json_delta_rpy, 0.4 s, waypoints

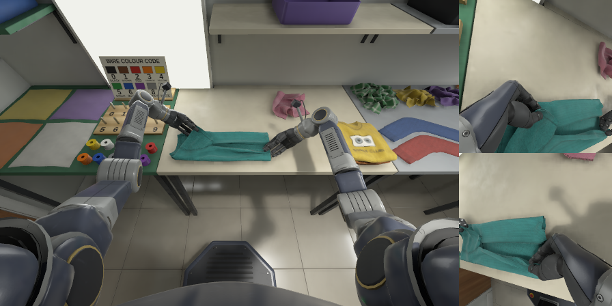R 522 -153 791, -45 82 -36, 62 0 -79, 0, tips 15 37 125, 20 49 125, 5 49 126, -12 44 121, -27 49 109. L 627 150 801, -38 -82 -43, -74 -1 67, 0, tips 14 -36 125, 18 -51 125, 4 -49 126, -12 -47 122, -27 -49 109. Base. Head 0 55. Camera 106 0 1356, 57 0 -82, 0 -100 0

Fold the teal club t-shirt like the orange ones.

{"right": {"position": {"x": -1.3, "y": 0.2, "z": -2.6}, "rotation": {"roll": 0.2, "pitch": 0.1, "yaw": 0.0}, "thumb": {"thumb_x": 3.5, "thumb_y": 28.2, "thumb_z": -11.7}, "index": {"index_x": -0.4, "index_y": -13.7, "index_z": -5.7}, "middle": {"middle_x": 0.0, "middle_y": -7.4, "middle_z": -3.9}, "ring": {"ring_x": -1.2, "ring_y": 2.6, "ring_z": 0.1}, "little": {"little_x": 0.0, "little_y": 0.5, "little_z": 0.0}}, "left": {"position": {"x": -2.8, "y": -0.1, "z": 0.3}, "rotation": {"roll": 0.1, "pitch": 0.0, "yaw": 0.0}, "thumb": {"thumb_x": 3.2, "thumb_y": -27.4, "thumb_z": -10.9}, "index": {"index_x": 1.1, "index_y": 15.1, "index_z": -5.8}, "middle": {"middle_x": 0.7, "middle_y": 8.3, "middle_z": -4.5}, "ring": {"ring_x": 0.0, "ring_y": -1.0, "ring_z": 0.1}, "little": {"little_x": -0.1, "little_y": -0.7, "little_z": -0.2}}, "base": {"forward": 0.1, "left": 0.0, "turn_left": 0.0}}
